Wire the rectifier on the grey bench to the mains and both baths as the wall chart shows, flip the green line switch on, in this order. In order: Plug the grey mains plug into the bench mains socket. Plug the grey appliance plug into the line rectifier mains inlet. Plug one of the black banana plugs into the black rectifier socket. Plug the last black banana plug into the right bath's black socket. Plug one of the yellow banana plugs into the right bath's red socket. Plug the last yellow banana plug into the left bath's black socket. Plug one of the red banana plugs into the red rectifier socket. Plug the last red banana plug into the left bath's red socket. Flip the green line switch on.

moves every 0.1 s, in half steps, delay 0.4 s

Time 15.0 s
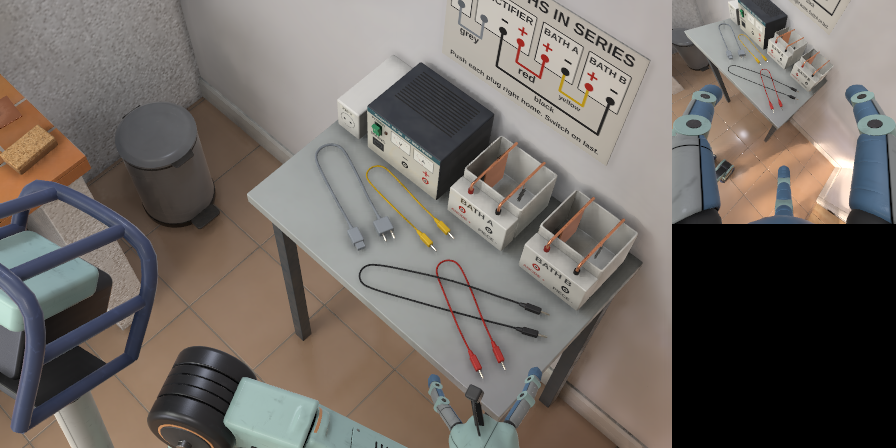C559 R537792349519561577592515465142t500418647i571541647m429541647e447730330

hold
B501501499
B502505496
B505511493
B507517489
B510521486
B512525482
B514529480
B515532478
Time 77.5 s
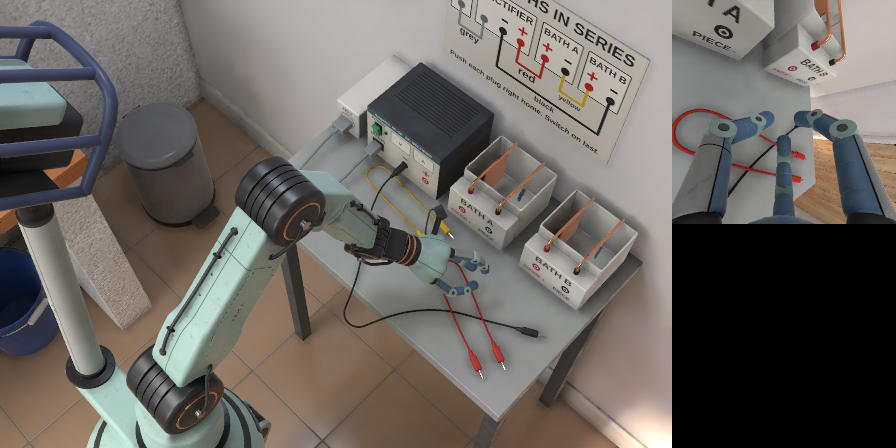C559 R549865437582556494522460411027t500479647i519511647m481511647e465756412

R526532478501510504500
R514530488500504502500
R507520495
hold
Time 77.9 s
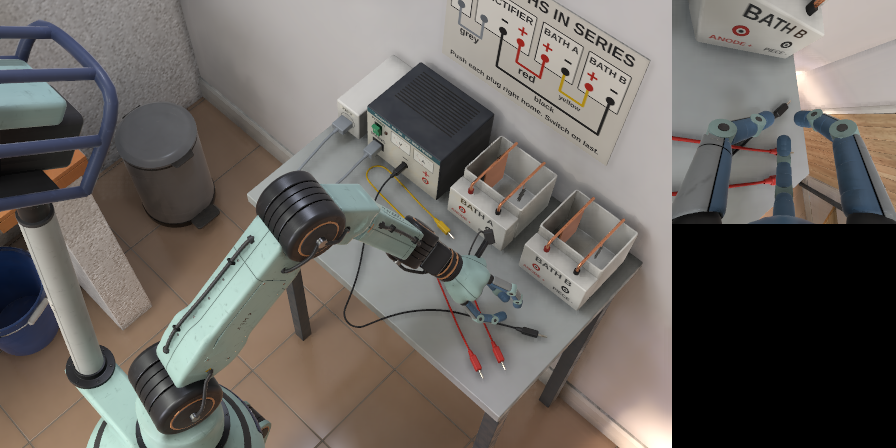C559 R563868422573565479506463407027t500479647i519511647m481511647e472759408

hold
R500500500
hold
R511506498
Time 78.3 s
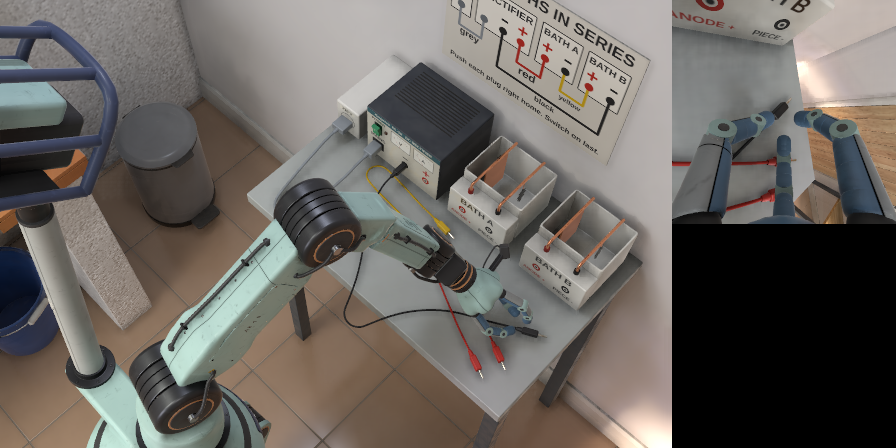C559 R567874418570567476503463407027t500479647i519511647m481511647e477764408

R525516495
R532524492500502500500
R526524493
R515522497
R506516499
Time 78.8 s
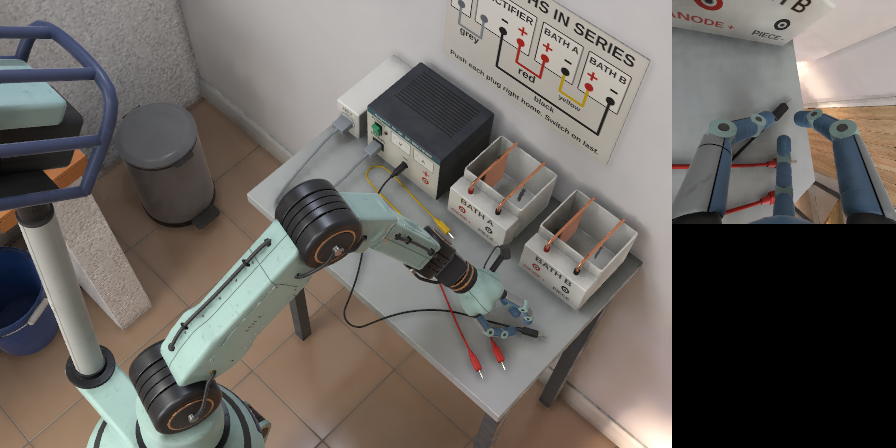C559 R567875418570567476503463407027t500479647i519511647m481511647e478764408

R502512500t500503499i496498499m503498499
Rt500507498i492495497m508496497
R500506500t500509497i489493495m511494495
Rt500509496i488493494m512493494
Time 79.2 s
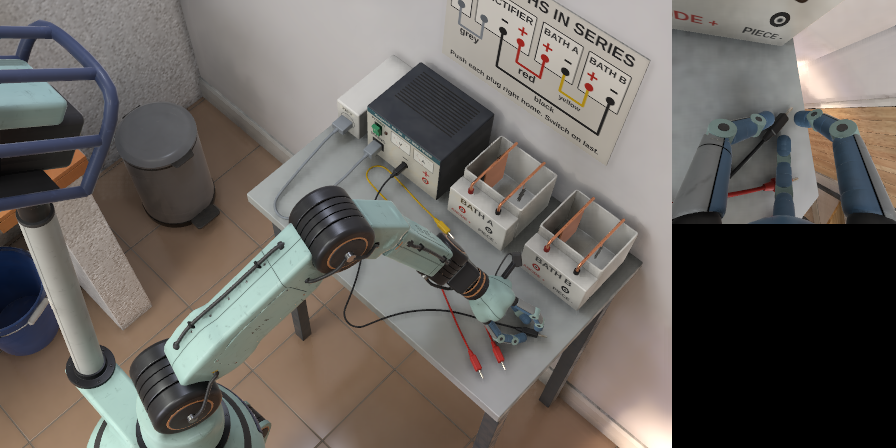C559 R573880417570567475502463407027t500479647i519511647m481511647e482770409

R500502500t500505498i494497497m506496497
R500504500t500503499i499499500m503496499
Ri501501501
Rt500504498i499499500m505494497
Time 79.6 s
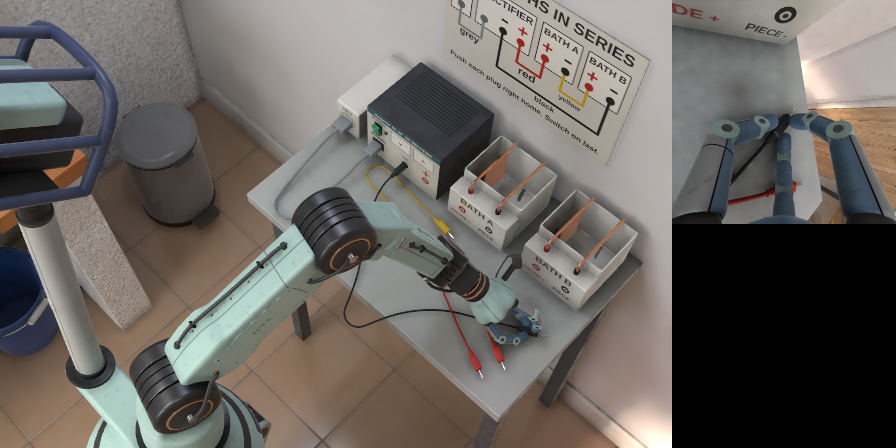C559 R573882417570567475502463407013t500485645i512507644m487508644e483771409

R500504498t500505498i497499499m507492496
Rt500506498i496498498m508491495
hold
Rt500506497m508491494
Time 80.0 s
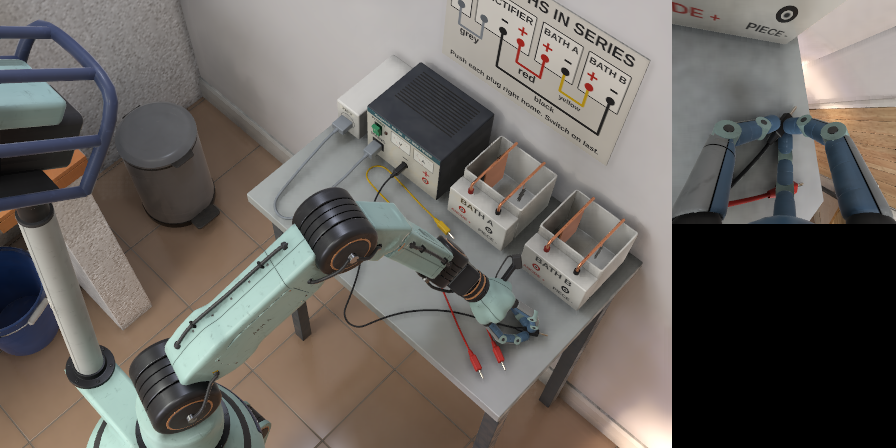C559 R573882417570567475502463407008t500486645i507504642m489509645e483771409

hold
Rt500506497
hold
R502496500
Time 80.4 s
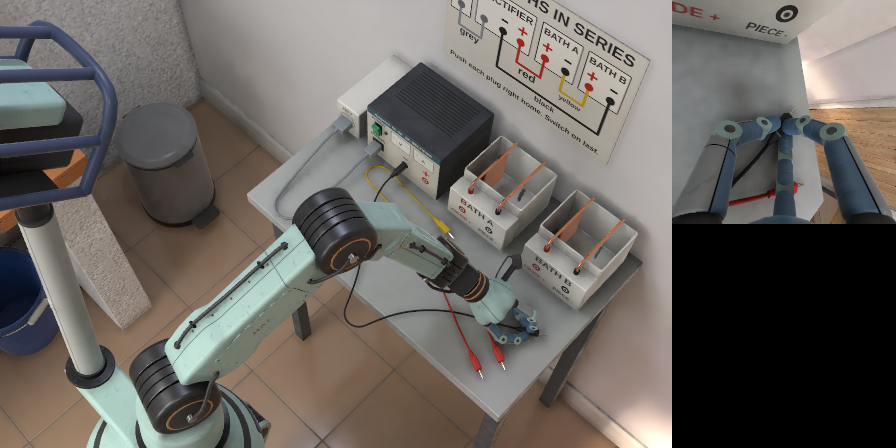C559 R573882417570567475502463407006t500487645i506503642m489508645e483771409

R506484503500498500500
R509478506500490500500
R508480503500476498500m507490494
R506484501500468498500
R504488501500464498500
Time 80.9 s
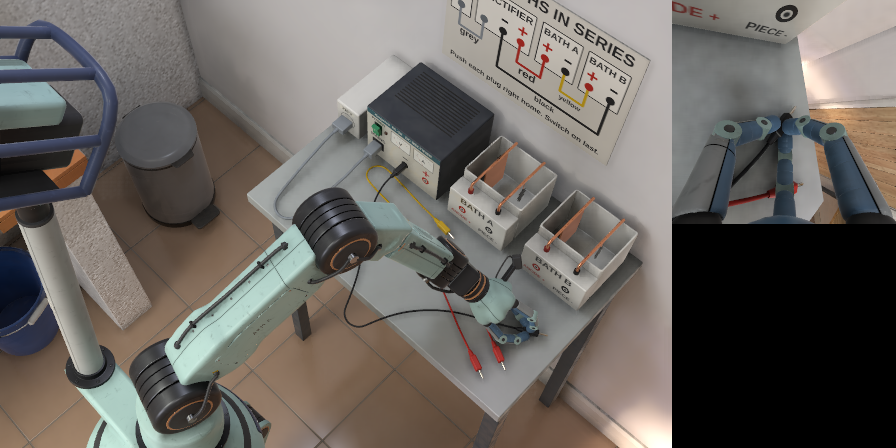C559 R573882417570567475502463407006t500487645i505503641m489508645e483771409

R506490503500464498500
R506492503500464498500
R506492501500464498500
R506494501500464498500
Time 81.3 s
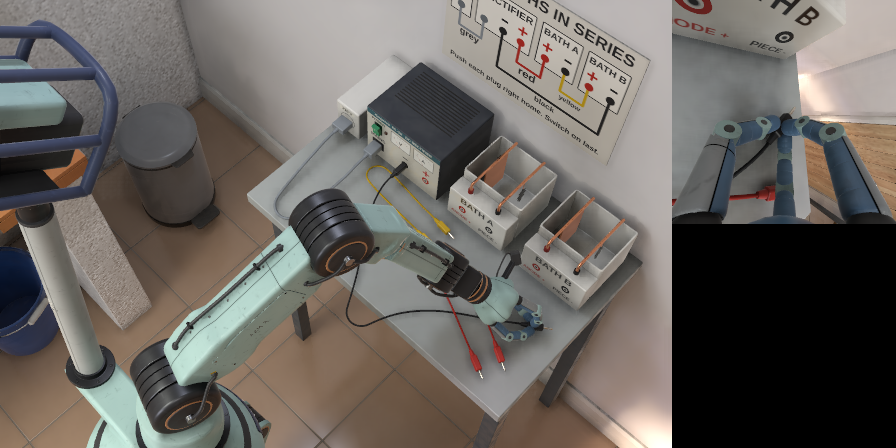C559 R575877418574566486516463408006t500486645i505503641m489507644e482767406

R506494503500462498500m507490495
R506494503502462498500i499500500
R506494503502462498500
R508494503502462498500
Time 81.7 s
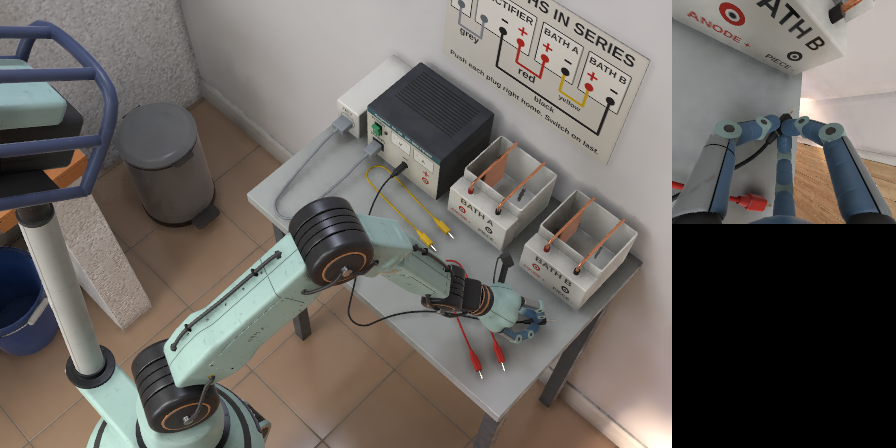C559 R576875419576565506539462416005t500486645i504503641m489507644e482764400

R508494503502464498500
R509496504502464498500
R509496506502462498500t500508496i501500500m508490494
R511494506502462498500
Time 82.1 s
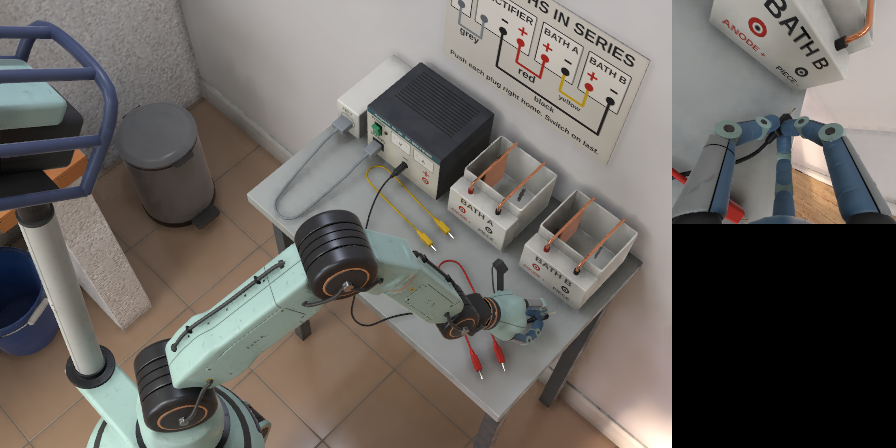C559 R577874420573563527559462429005t500486645i504503641m488507645e484763394

R511496508502470498500
R514496513500482498500i498499499
R512498512
R507498507500496500500
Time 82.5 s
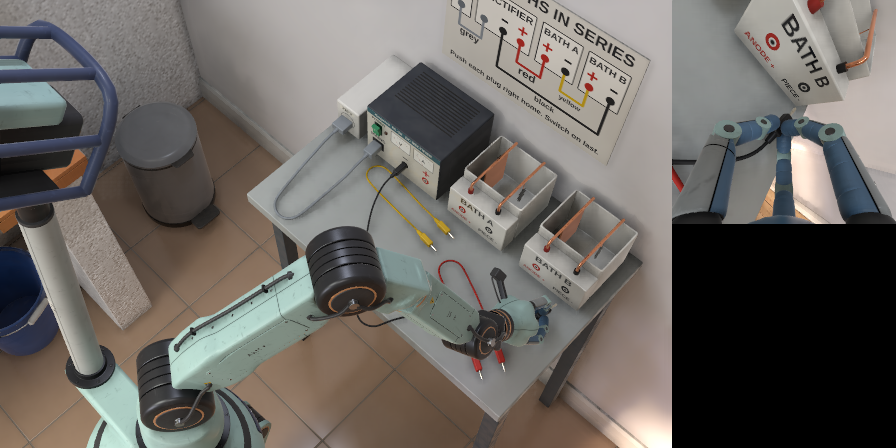C559 R579873422564562546576461447006t500486645i504503641m488507645e488765388

Ri500500499
hold
hold
hold
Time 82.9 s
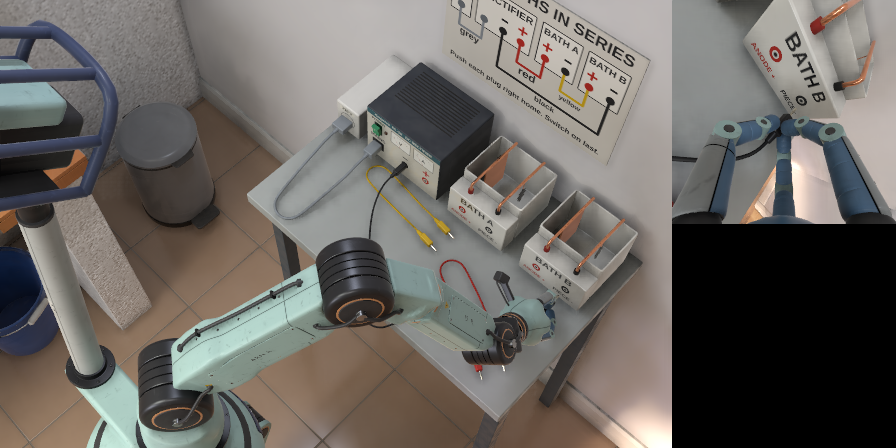C559 R582872424557561555582461459005t500486645i504502641m488507645e490768386

hold
hold
hold
hold
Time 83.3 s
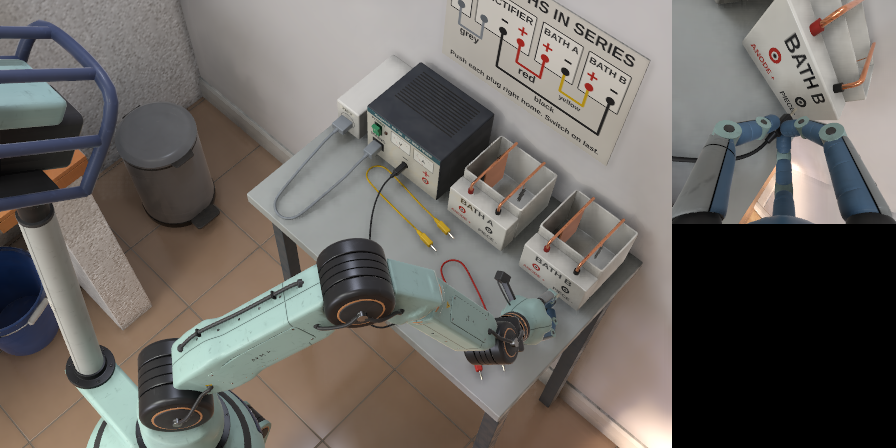C559 R582872424556561556583461460005t500486645i504502640m488507645e490768386

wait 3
R503498507497500506500
R508494512492500509500
R510492512490500508500
R510494510493500507500
R509498508
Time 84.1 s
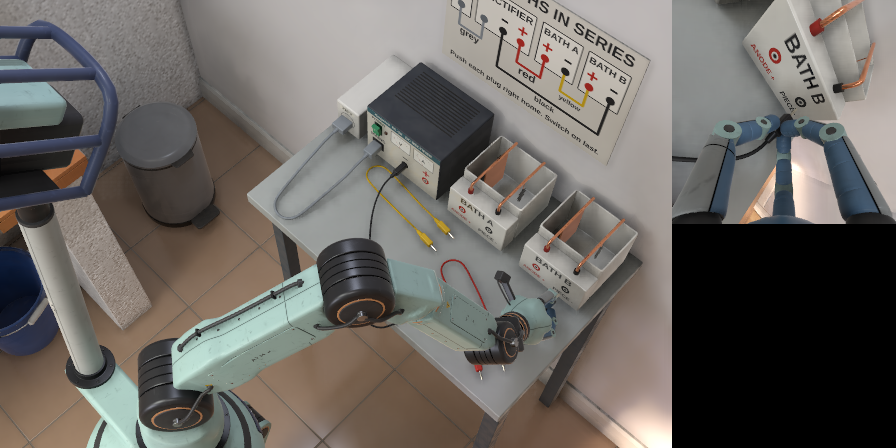C559 R582872424556561556583461460005t500486645i504502640m488507645e490768386

R508504503
R506506501
R506504501
R504504501
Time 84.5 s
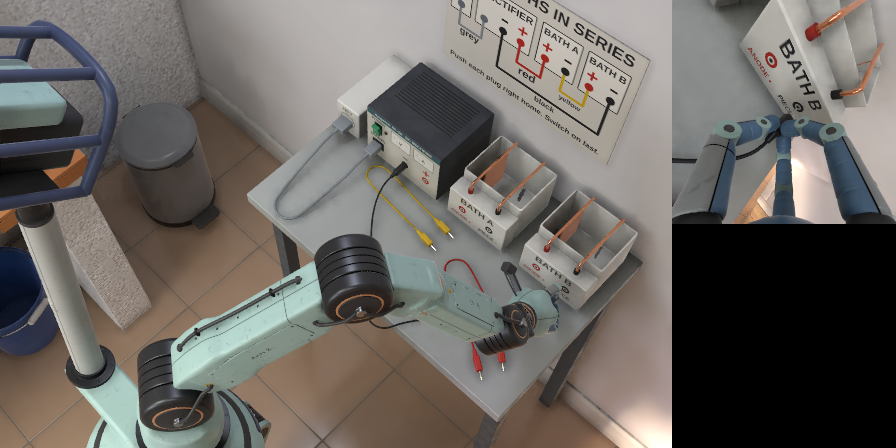C559 R584870427552567552585464462005t500486645i504502640m488507645e490768387

R504504501
R504502503
hold
R502498502
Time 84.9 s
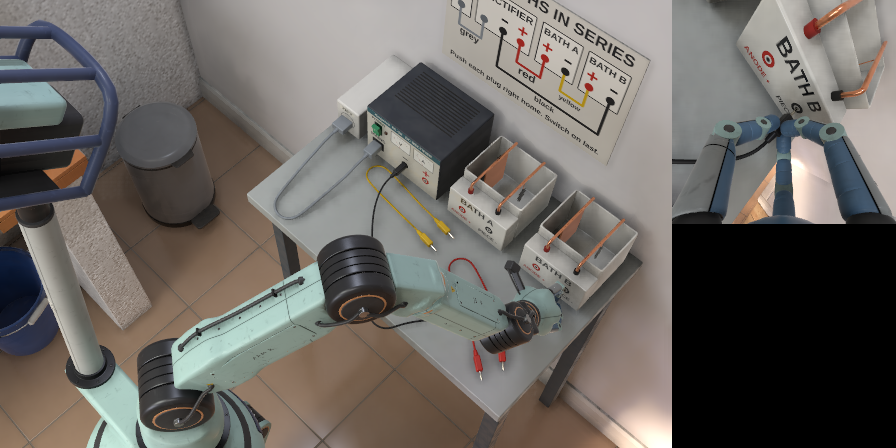C559 R585871427552568552585464462005t500486645i504502640m488507645e491769388

R504498503
hold
hold
hold
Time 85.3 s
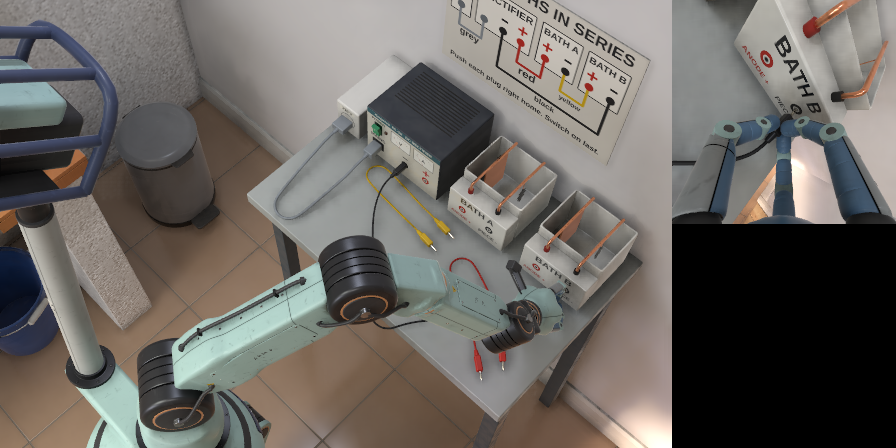C559 R586872428552568552585464462005t500486645i504502640m488507645e491770388

R505500505t500513493i493495495m514486489
R510498512t500519489i486492490m521483483
R512498514m522483483
R514500513t500520488i488493492m523483482
R516500513i490494493m523484482
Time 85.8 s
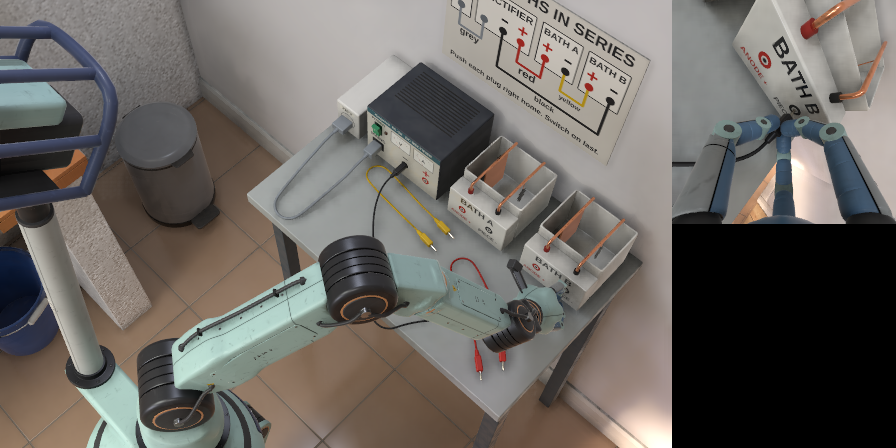C559 R586872428552568552585464462005t500486645i504502640m488507645e491770388

R515500517i491495494
R514500515i492496495m524485482
R510502512
R508502512
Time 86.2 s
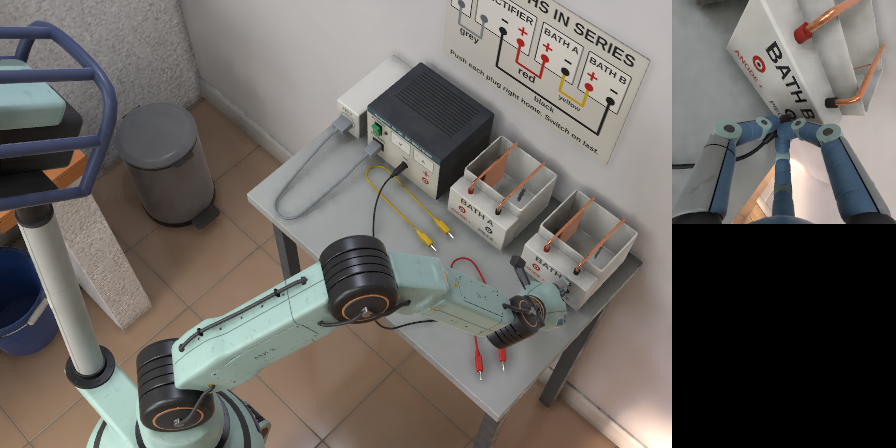C559 R588871430552568552585464462002t500486645i500500638m487505644e492771389

R506502509t499521488i493497496
R501502504
R496502499
R494502497
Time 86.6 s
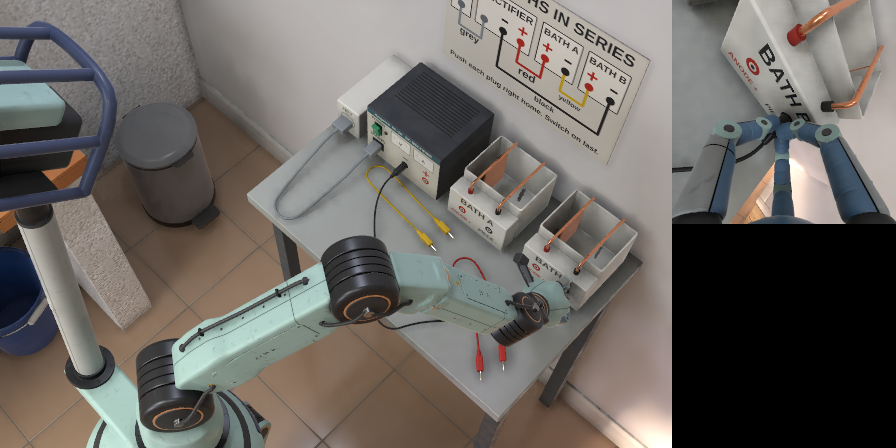C559 R589871431552568552585464462003t500486645i499499637m487504644e492772389

Rt499520488i493495495m525484481
R496500497
hold
hold
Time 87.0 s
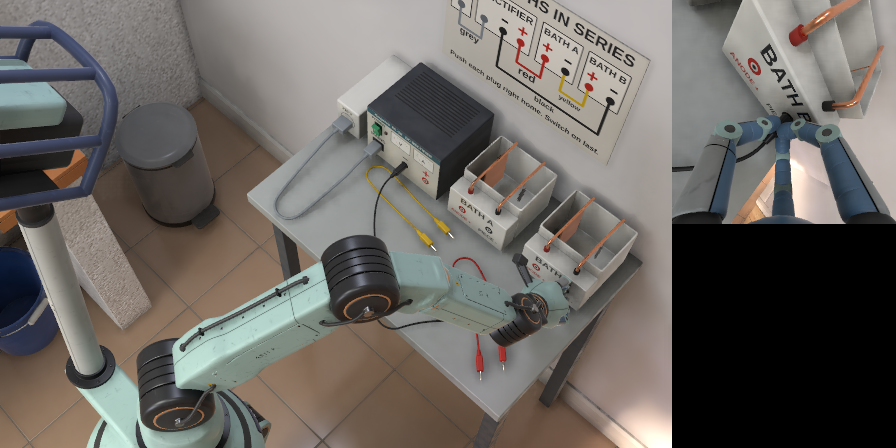C559 R588871431552568552585464462002t500487645i500500638m487506645e492772389

R500500500
Rt499520488m525483480
Rt499520488i493495495
Rt499520488
R498500498t499512493i496497497m516489489
